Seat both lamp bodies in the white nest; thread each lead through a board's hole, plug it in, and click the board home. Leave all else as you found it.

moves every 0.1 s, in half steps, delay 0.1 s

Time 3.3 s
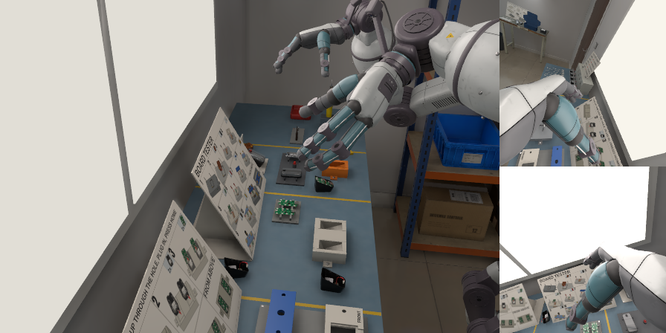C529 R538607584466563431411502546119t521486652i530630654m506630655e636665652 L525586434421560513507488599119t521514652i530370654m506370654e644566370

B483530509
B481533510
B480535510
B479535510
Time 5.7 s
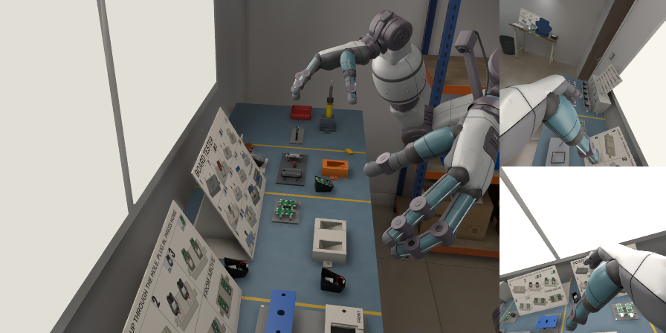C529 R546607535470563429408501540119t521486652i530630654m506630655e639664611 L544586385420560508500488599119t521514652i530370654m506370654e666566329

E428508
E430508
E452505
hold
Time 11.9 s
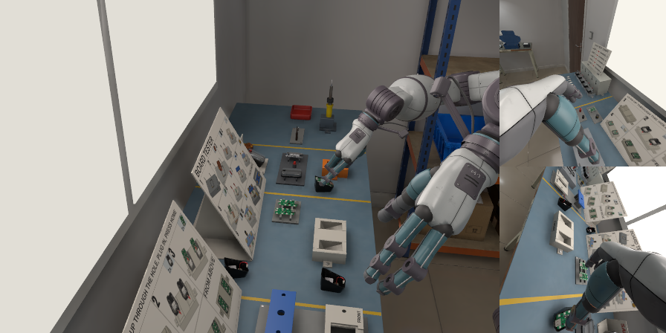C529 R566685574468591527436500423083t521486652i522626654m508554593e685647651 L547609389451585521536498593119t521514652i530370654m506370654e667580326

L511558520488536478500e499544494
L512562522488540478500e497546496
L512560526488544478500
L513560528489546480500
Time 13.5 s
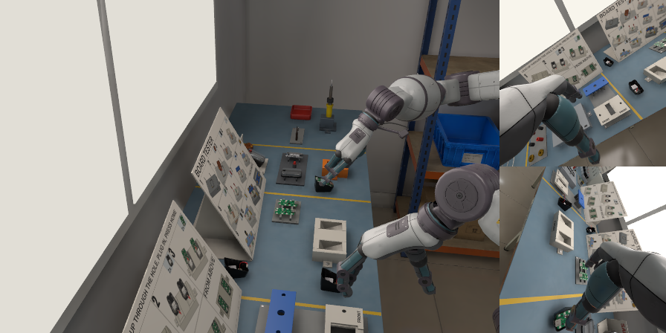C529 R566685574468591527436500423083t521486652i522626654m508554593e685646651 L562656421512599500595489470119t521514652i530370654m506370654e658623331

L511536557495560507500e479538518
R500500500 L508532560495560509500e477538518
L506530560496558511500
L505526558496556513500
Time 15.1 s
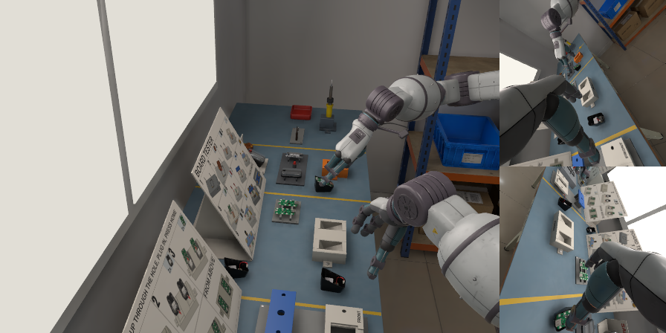C529 R566685574467591527436500423083t521486652i522626654m508554593e685646651 L564671467463593505491502400119t521514652i530370654m506370654e639647348

L503502530502520510500e488510512
L502500526502516510500
L501500520502514510500
L503502516501510506500
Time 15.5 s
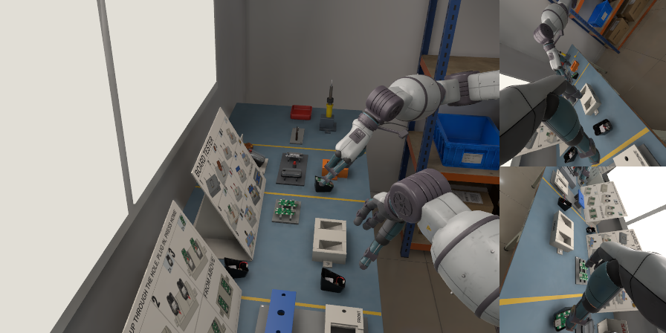C529 R566685574468591527436500423083t521486652i522626654m508554593e685646651 L565671472458590511478501402119t521514652i530370654m506370654e637649350

L502500510501506504500
L501500506
hold
L500500500
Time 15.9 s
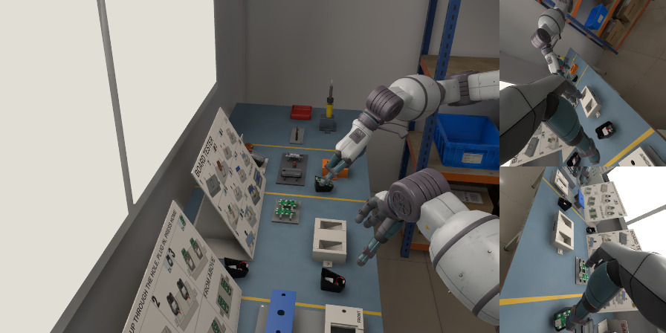C529 R566685574468591527436500423083t521486652i522626654m508554593e685646651 L565671474456589512475501403119t521514652i530370654m506370654e636650351

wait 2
Rt500502501i500497501 L496506501t500498501i500502501m500502500
Rt500505501i500494500 L494512501t500495501i500506501m500506500
Rt500509501i500491500 L492520503t500492501i500508501m500509500
Rt500511501i500491500 L488522504t500490501i500509500m500510500
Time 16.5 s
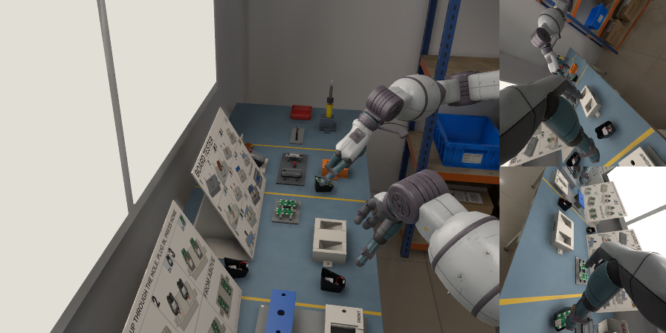C529 R566685574468591527436500423078t522489652i522620655m508554593e685646651 L564673474456589512475501403115t522510653i530376655m506374654e636651352

Rt500511501i500491500 L488524504t500490500i500509500m500510500
Ri500490500 L488522504t500489500i500510500m500511500
Rt500504499i500489496 L488524504t500490500i500510500m500511500
Rt499506499i500490490 L488524502t500489500i500510500m500511500
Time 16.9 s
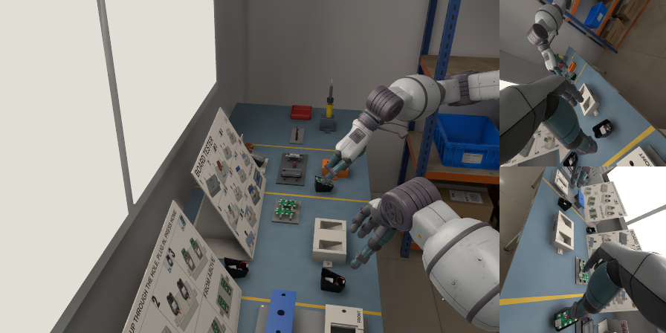C529 R566685574468591527436500423059t522502654i522607655m508554593e685646651 L562678475456589512475501403088t522496653i530388655m506388654e636653354

Rt500509499i502491485 L488524502t500489500i500510500m500511500
Rt500509498i502492485 L488522504t500490500i500510500m500506500
Rt501509492i502491491 L488524504t500498500i500504500m500505500
Rt502510485i502491496 L488524504t500498500i500504500m500504500
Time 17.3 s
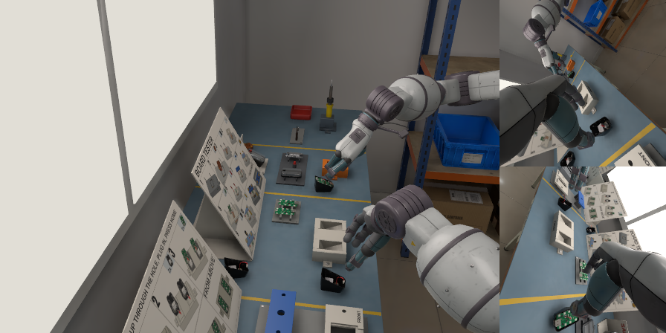C529 R566685574468591527436500423041t522512652i524593637m508554593e685646651 L559683476456589512475501403063t522483653i530401655m506399654e636655355

Rt502510482i501490499 L490520502t500498500i500502500
Rt501509488i501490500 L492514501t500494499i500505499
Rt500509495i500495500 L496508501t499500500i500501500
Rt500509499i500496500 Lt500499500i500501500m500501500
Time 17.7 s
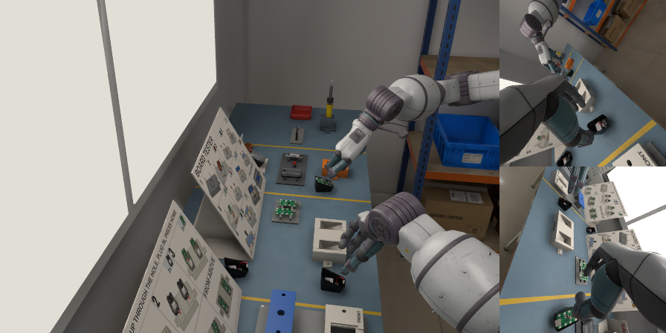C529 R566685574468591527436500423021t524526634i526580635m509554593e685646651 L557687476456589512475501403056t522480653i530405654m506403655e636657356

Rt500507499 Lt500501500i500498500
Rt500507500i500498500
Rt500502500
Rt500502500
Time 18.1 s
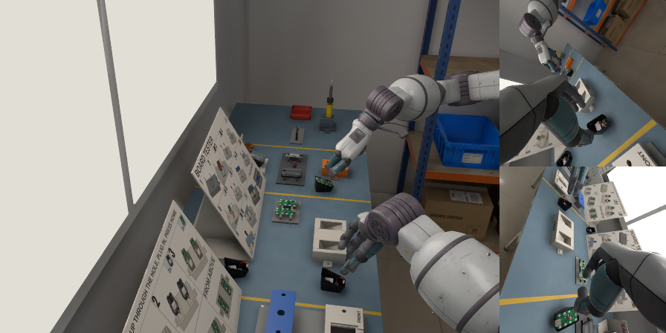C529 R566685574468591527436500423011t524535634i526578635m509554593e685646651 L557687476456589512475501403057t521481653i530403654m506404654e636657356

Rt500503500 Lm500499500
Rt500500499i500498499
Rt501503498i501495498m500500498
Rt500502500i500500501m500500499
Rt500502500i500499500
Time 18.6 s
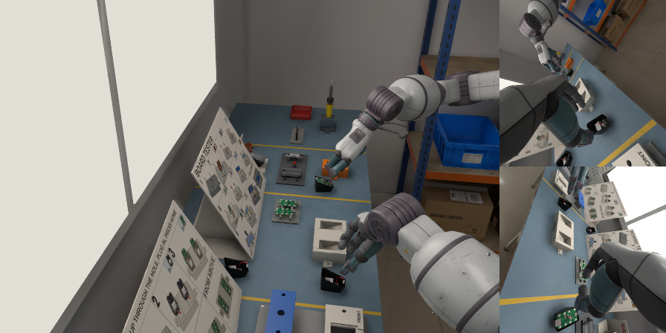C529 R566685574468591527436500423006t524539633i527576635m509554592e685646651 L557687476456589512475501403058t521481653i530403654m506403655e636657356

Rt500501501i500503501m500500501
Ri500502500 L498504500
L493518505
L484534511
L478546512
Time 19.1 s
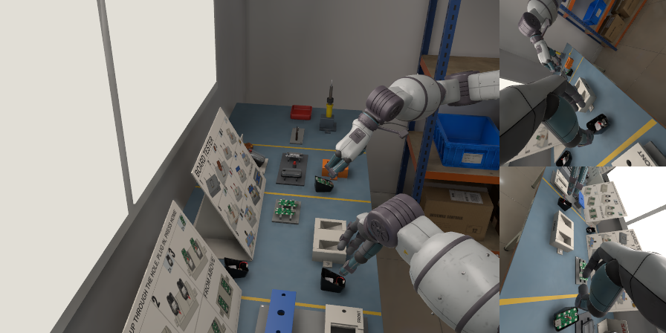C529 R566685574468591527436500423006t524539633i527578635m509554593e685646651 L556689477456589512475501403058t521481653i530403654m506403655e635659358

L473550510500498500500
L477546508
L483538507
L487526504
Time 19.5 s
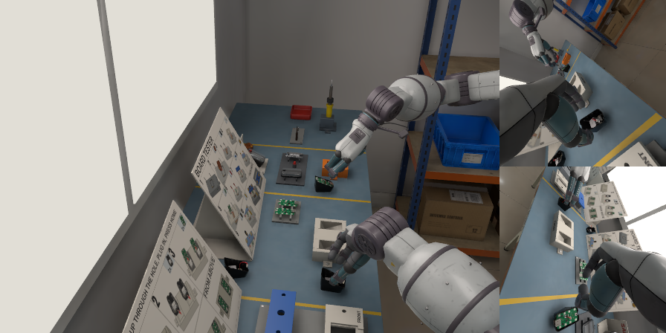C529 R566685574468591527436500423006t524539633i527578635m509554593e685646651 L551699479457589512476501403058t521481653i530403654m506403655e635663362

L492516503
L496508501
hold
hold
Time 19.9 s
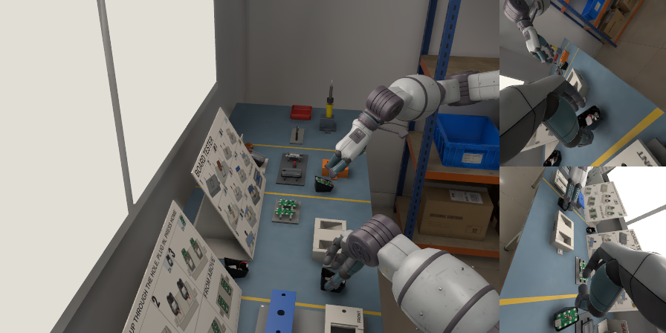C529 R566685574468591527436500423006t524539633i527578635m509554593e685646651 L550702479456589512476501403058t521481653i530403654m506403655e635664363

hold
Lt500496500i500503500m500504500
Lt500493500i500507500m500507500
Lt500490500i500510500m500510500
Lt500489500i500510500m500510500
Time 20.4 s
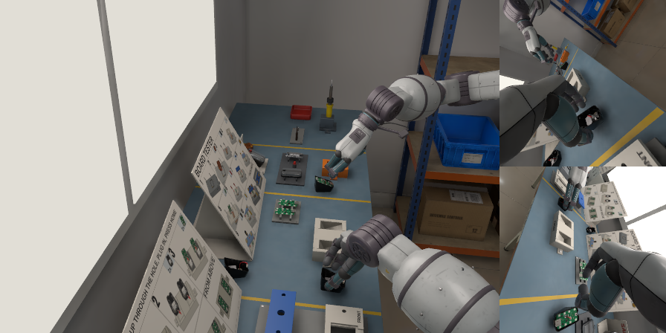C529 R566685574468591527436500423006t524539633i527578635m509554593e685646651 L550702479456589512476501403048t522476653i530408654m506408655e635664363

Lt500498500i500501500m500501500
Lt500495499i500503499m500502499
Lt500491498i500505499m500503499
Lt501490498i500507499m500504499
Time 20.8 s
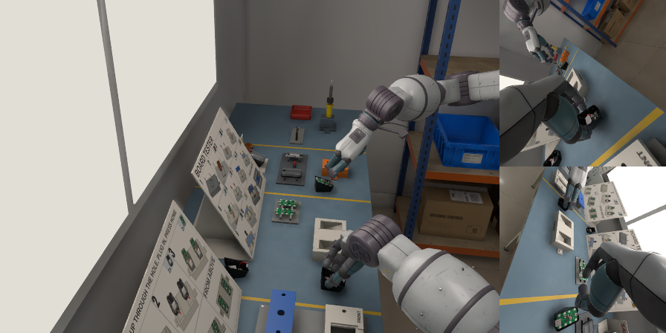C529 R566685574468591527436500423006t524539633i527578635m509554593e685646651 L550702479456589512476501403036t522470653i530414654m506413654e635664363

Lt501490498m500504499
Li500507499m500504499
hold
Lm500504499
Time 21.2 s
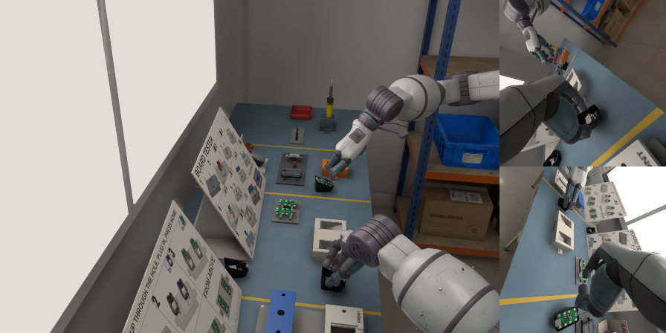C529 R566685574468591527436500423006t524539633i527578635m509554593e685646651 L550702479456589512476501403034t522469653i530415654m506414654e635664363

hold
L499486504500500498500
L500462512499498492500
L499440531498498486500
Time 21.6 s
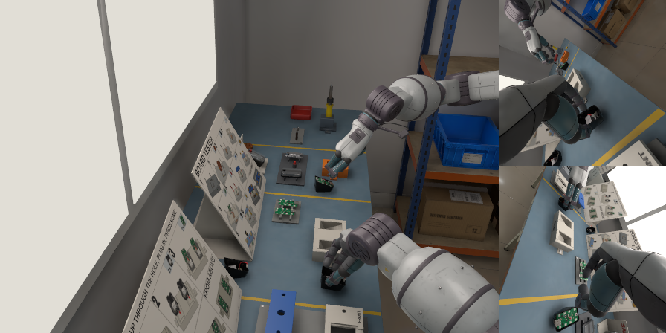C529 R566685574468591527436500423006t524539633i527578635m509554593e685646651 L550699480458590511477502403030t522466652i530417654m506416654e633664364

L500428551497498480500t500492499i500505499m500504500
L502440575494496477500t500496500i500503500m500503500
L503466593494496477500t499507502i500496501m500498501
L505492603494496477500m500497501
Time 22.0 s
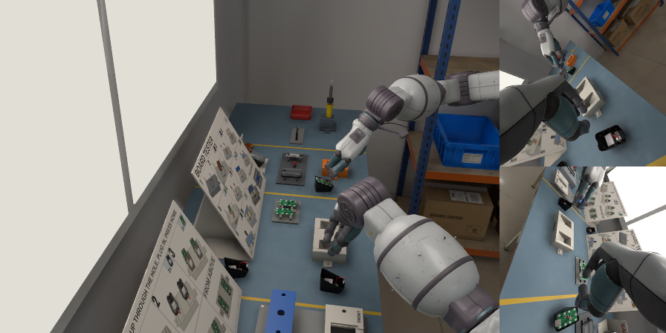C529 R566685574468591527436500423006t524539633i527578635m509554593e685646651 L551688494472596508479502402019t522460652i530422654m506419654e619663377

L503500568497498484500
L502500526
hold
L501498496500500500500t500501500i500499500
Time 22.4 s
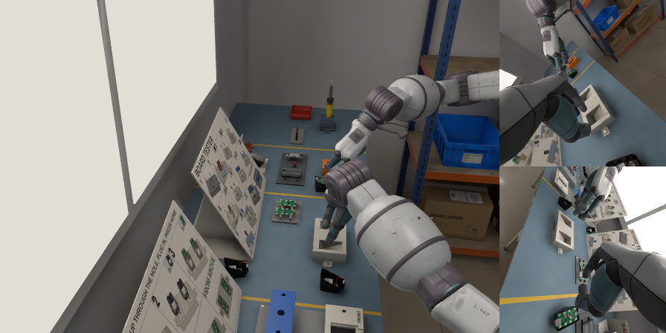C529 R566685574468591527436500423006t524539633i527578635m509554593e685646651 L552688503479598506480502402029t521466653i530418654m506417655e614665386

L504498485501502504500t500505500i500495500m500496500
L507498468501502508500t500508500i500492500m500493500
L515496443504504513500t500510500i500490500m500490500
L520492426505506519500t500510500i500491500m500490500
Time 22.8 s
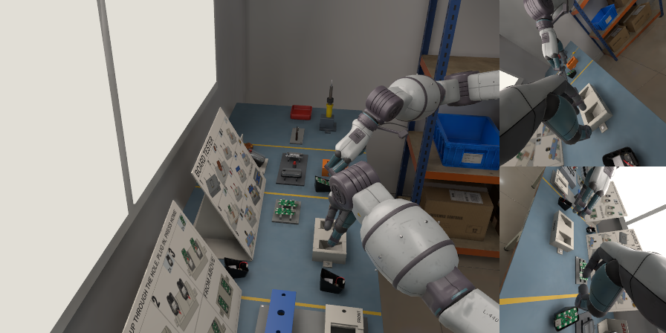C529 R566685574468591527436500423006t524539633i527578635m509554593e685646651 L553687497474596507478502402044t521474653i530409654m506410655e618664379

L523490415506506521500
L521492416505506519500
L519494428503506518500
L515496443503506516500
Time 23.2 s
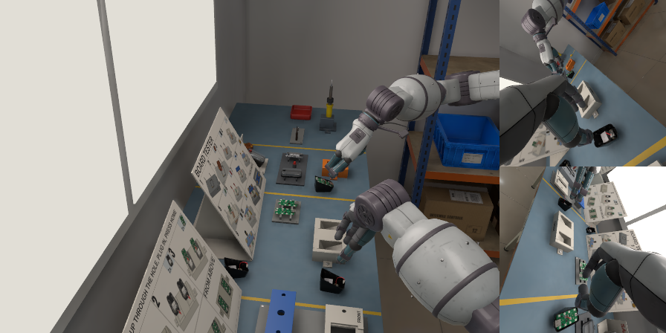C529 R566685574467591527436500423006t524539633i527578635m509554593e685646651 L557685480460591512474502403057t521480653i530404654m506403655e632659361

L508496464
hold
L500500498500500500500
hold
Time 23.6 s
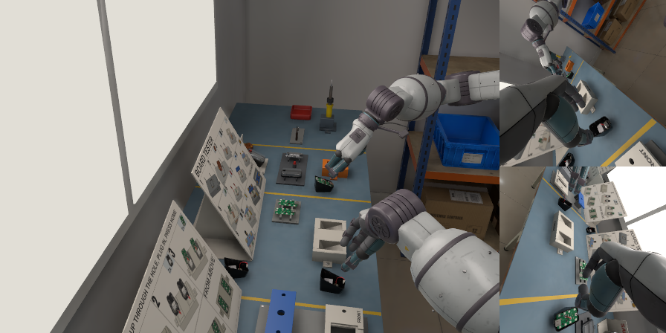C529 R566685574468591527436500423006t524539633i527578635m509554593e685646651 L558684476457589514472501404057t521481653i530404654m506403655e636656356

hold
L500500500
hold
hold
L492516503
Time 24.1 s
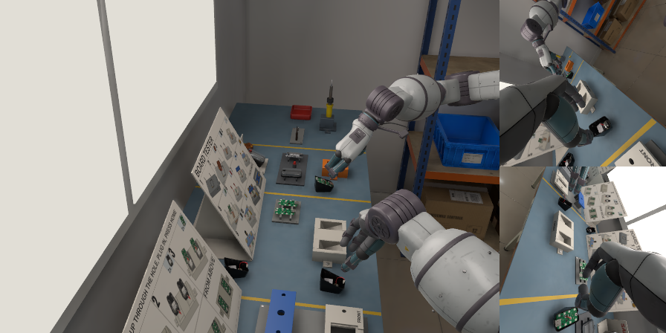C529 R566685574468591527436500423006t524539633i527578635m509554593e685646651 L558684476457589514472501404057t521481653i530404654m506403655e636656356

L485532505
L479548507500498500500
L475552508
L477552508
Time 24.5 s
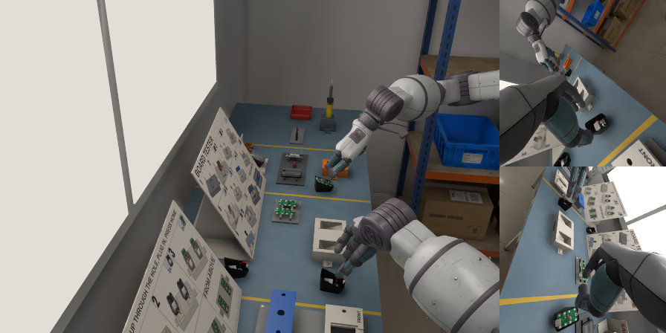C529 R566685574468591527436500423006t524539633i527578635m509554593e685646651 L554693477457589513473501404057t521481653i530404654m506403655e635661359

L479544508
L483536505
L487526504
L490520502
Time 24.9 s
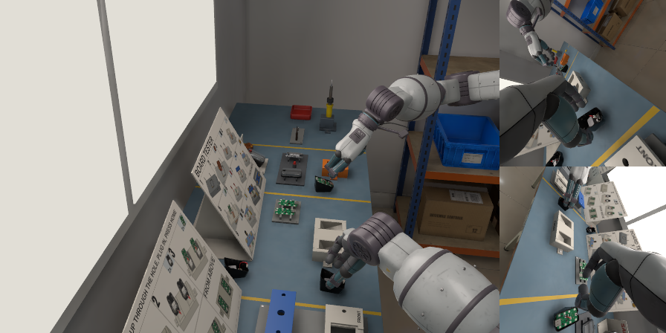C529 R566685574468591527436500423006t524539633i527578635m509554593e685646651 L550701478457589513473501404057t521481653i530404654m506403655e635664363

L494514501
hold
L500502500
hold
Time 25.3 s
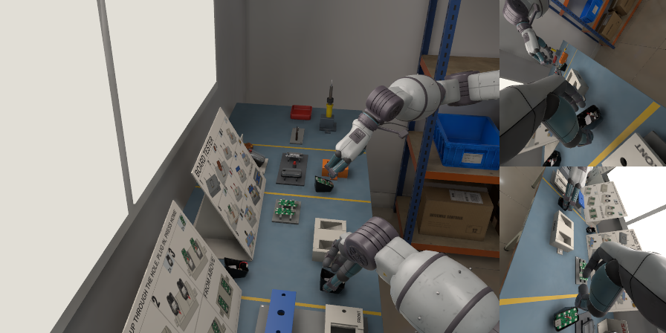C529 R566685574468591527436500423006t524539633i527578635m509554593e685646651 L549703478457589513473501404057t521481653i530404654m506403655e635665363

hold
Lt500496500i500503500m500504500
Lt500492500i500506500m500507500
Lt500489500i500509500m500510500
Lt500490500i500510500m500506500
Lt500498500i500501500m500501500
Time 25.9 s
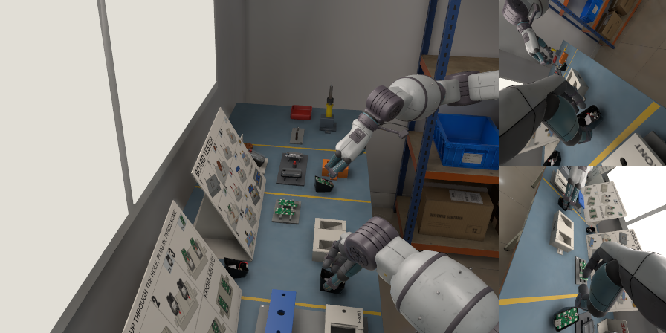C529 R566685574468591527436500423006t524539633i527578635m509554593e685646651 L549703478457589513473501404040t521471653i530411654m506412655e635665363

Lt501495499i500503499m500502499
Lt501491498i500505499m500504499
hold
Lt500491498i500506499m500504499
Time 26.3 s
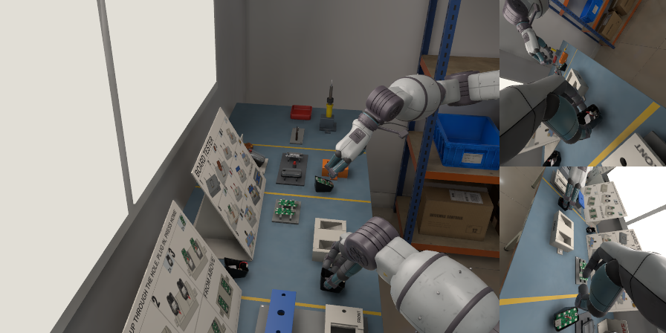C529 R566685574468591527436500423006t524539633i527578635m509554593e685646651 L549703478457589513473501404035t522468653i530414654m506413654e635665363

Li500507499m500505499
Lt500491498
hold
hold
L500494500
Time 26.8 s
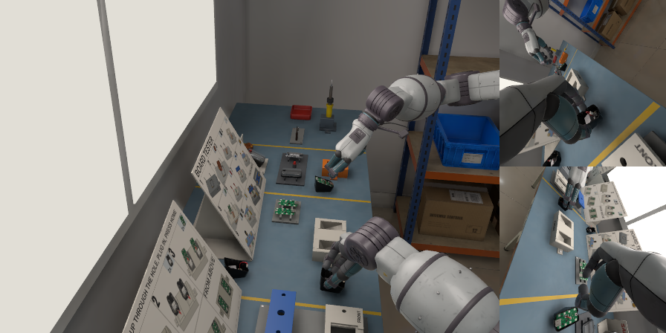C529 R566685574468591527436500423006t524539633i527578635m509554593e685646651 L549703478457589513473501404034t521469653i530415654m506414654e635665363

L500484502
L500456514499498494500
L501434530498496486500
L501430557494494479500
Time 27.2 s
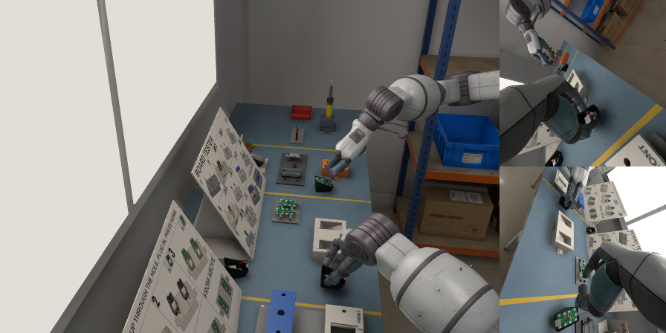C529 R566685574468591527436500423006t524539633i527578635m509554593e685646651 L549697480459590513474502403034t521469653i530415654m506414654e631663365

L503448579494496475500
L503472595494496477500
L504492601496494476500
L507500604496494476500
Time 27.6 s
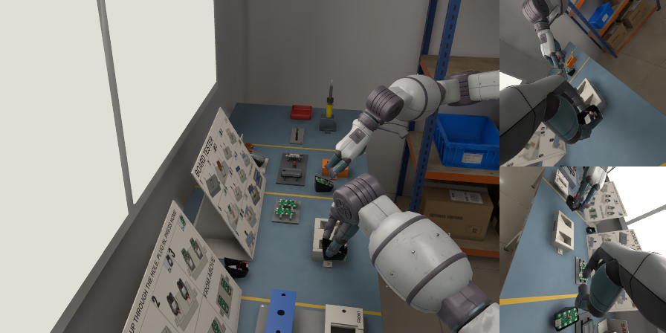C529 R566685574468591527436500423006t524539633i527578635m509554593e685646651 L551688497474596507478502402034t521469653i530415654m506414654e616665382

L507500604496496478500
L507500604495496481500
L508504600495496481500
L506504586498496486500
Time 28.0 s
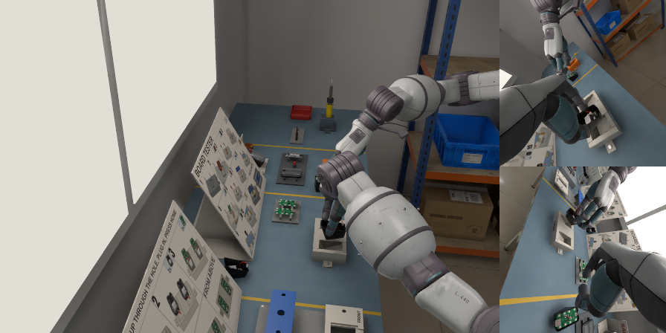C529 R566685574468591527436500423006t524539633i527578635m509554593e685646651 L553689518490599503482501402034t521469653i530415654m506414654e606667403

L505508568
L505508546
L505508532500500500500
L503504518
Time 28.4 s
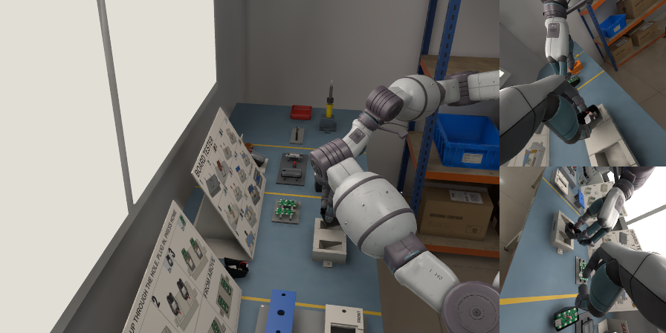C529 R566685574468591527436500423006t524539633i527578635m509554593e685646651 L555690531495600502483501401034t521469653i530415654m506414654e603668413

hold
L500500500
hold
L500500498502500500500
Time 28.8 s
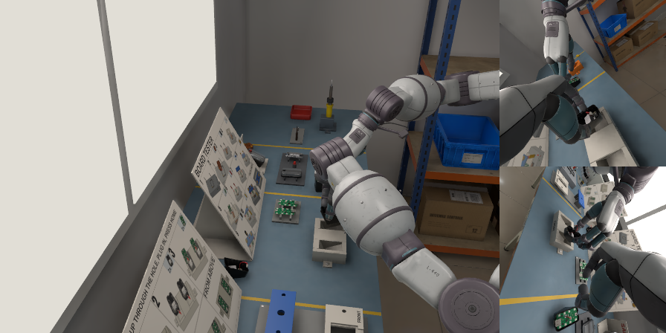C529 R566685574468591527436500423006t524539633i527578635m509554593e685646651 L555691533495600502483501401034t521469653i530415654m506414654e603668414

L500500500
hold
hold
hold
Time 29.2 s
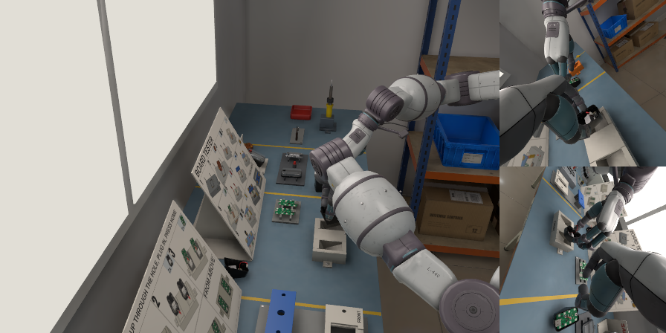C529 R566685574468591527436500423006t524539633i527578635m509554593e685646651 L555691533495600503483502401034t521469653i530415654m506414654e603668414

L498508498
L496516499500500502500
L496524499501498504500
L496526499
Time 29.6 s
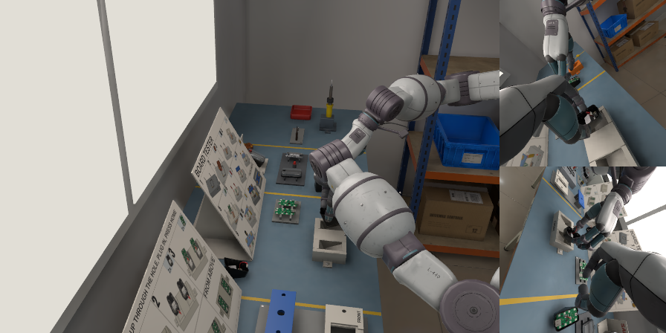C529 R566685574468591527436500423006t524539633i527578635m509554593e685646651 L554693533494600503483502401034t521469653i530415654m506414654e604669413

L498526500
L500522500
L500518500
L500514500
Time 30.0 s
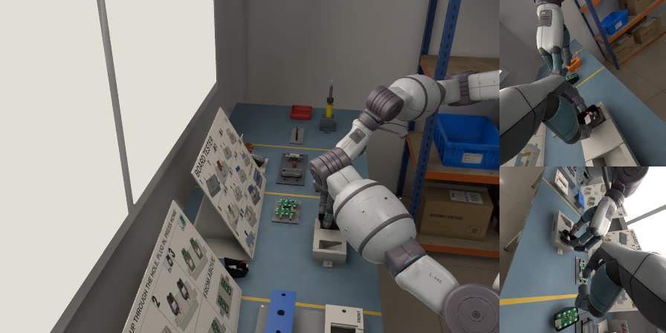C529 R566685574468591527436500423006t524539633i527578635m509554593e685646651 L554698533493600503484502401034t521469653i530415654m506414654e606671413

L500510500e499498496
L500506500
hold
L500502500
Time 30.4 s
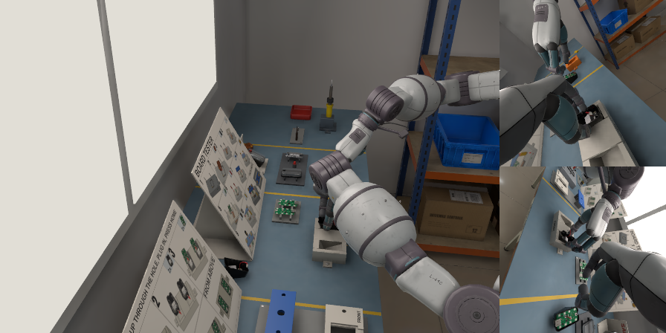C529 R566685574468591527436500423006t524539633i527578635m509554593e685646651 L554700533493600503484502401034t521469653i530415654m506414654e605671413

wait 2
Lt500495499i500503499m500502499
Lt501500500i500501500m500501500
Lt500501500i500499500m500499500
Lt500501500
Lt500501500i500499500m500499500
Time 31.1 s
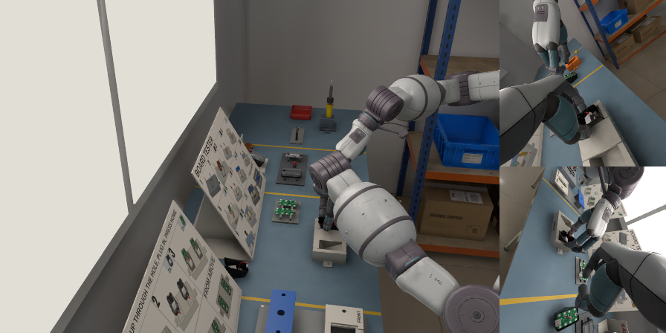C529 R566685574468591527436500423006t524539633i527578635m509554593e685646651 L554700533493600503484502401037t521470653i530413654m506413655e605671413

Lt500502500i500499500m500499500
Lt500506500i500495500m500494500
Lt500512501i500491500m500491500
Lt500514501i500492500
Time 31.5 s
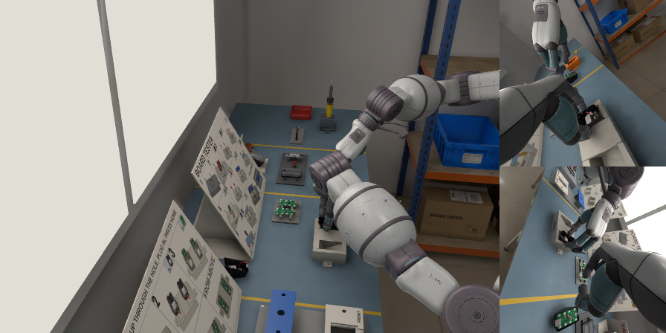C529 R566685574468591527436500423006t524539633i527578635m509554593e685646651 L554700533493600503484502401047t521474653i530408655m506407655e605671412

Lt500512501
Lt500509500
hold
Lt501503500
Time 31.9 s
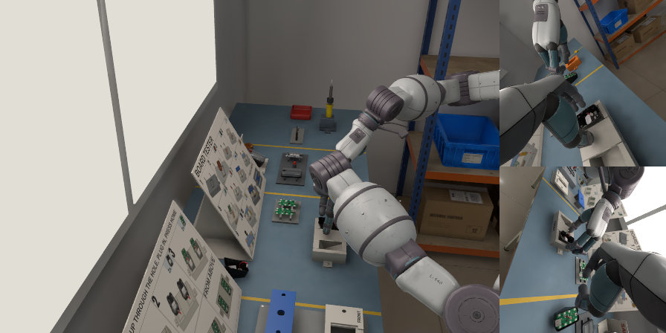C529 R566685574468591527436500423006t524539633i527578635m509554593e685646651 L554700533493600503484502401062t521486653i530403655m506403655e605671413

Lt501501500
Lt501500500
Lt501499500
Lt501498500
L500494500t501503500i500495500m500495500
L500476500t501507500i500491500m500491500
L497456496502496502500t500506500i500491500m500492500
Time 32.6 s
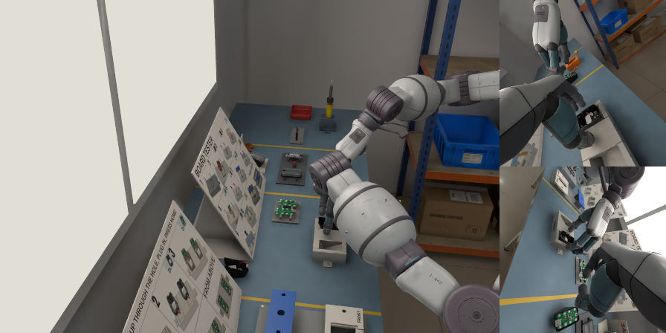C529 R566685574468591527436500423006t524539633i527578635m509554593e685646651 L554698532493600503484502401070t522488653i530399655m506398655e605670412

L492440491502490502500t500503500i500495500
L483444483505478503500
L469464471507462505500t500499500
L463486461511454506500
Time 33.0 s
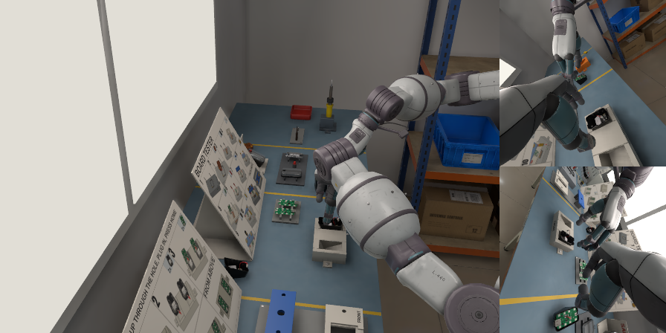C529 R566685574467591527436500423006t524539633i527578635m509554593e685646651 L550687529490599504500504400077t522491653i530394655m506394655e605668408

L461492460511450508500
L461492460511450508500
L461492462511450508500
L463494461512450510500
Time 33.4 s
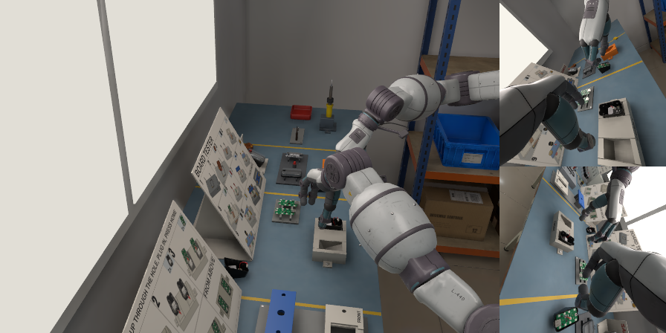C529 R566685574467591527436500423006t524539633i527578635m509554593e685646651 L541685521483598508534513407076t522490653i530394655m506394655e612673400

L463494461512450510500
L461496462510450509500
L457496462510450509500
L456496465510450511500
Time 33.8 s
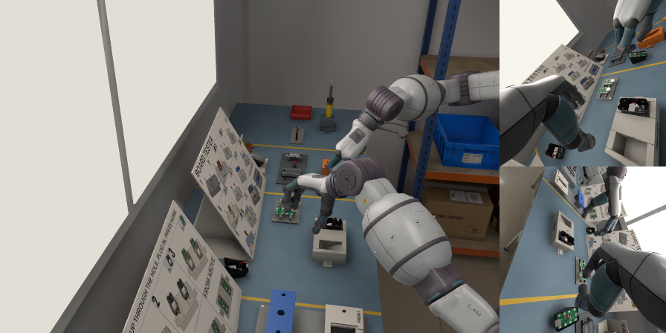C529 R566685574468591527436500423006t524539633i527578635m509554593e685646651 L533684513475596508564523427076t522490653i530394655m506394655e619679399

L452498465510450511500
L445500462510450509500
L441504463510448509500
L435506464510448511500
